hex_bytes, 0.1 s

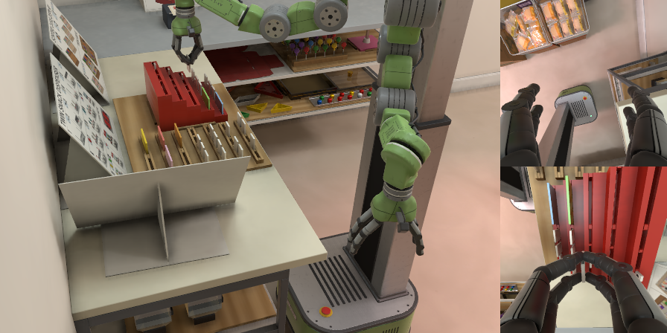R -191 834 1715, 1 100 -1, -95 1 -32, 0, tips 19 -6 146, 18 5 146, -18 8 146, -18 -8 146. L 320 901 925, 0 100 0, -100 0 1, 126, tips 18 74 147, 18 -74 147, -18 -74 147, -18 74 147. Base. Camera 1872, 1 60 80, 100 -2 0

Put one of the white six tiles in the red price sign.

73E83381F800800800FF88008008008008008008008008008008008007FC8027FE800800800000800800800800800800800800800800800800800800800
